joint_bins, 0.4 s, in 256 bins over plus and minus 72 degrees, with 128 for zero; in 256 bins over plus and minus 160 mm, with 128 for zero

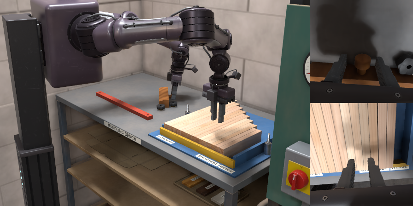R joints 103 46 -117 96 -71 7 -56, 501 -253 134, 0 0 -100, 26 -97 0, 22. L joints 82 9 -140 25 -64 41 -90, 618 294 27, -13 6 -99, -45 -90 0, 50. Torso joints 815. Base. Camera -259 -1314 685, 41 84 -36, 90 -44 -1

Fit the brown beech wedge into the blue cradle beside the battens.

128 128 128 128 128 128 128 51 126 127 126 126 130 129 129 116 128 128 128 128
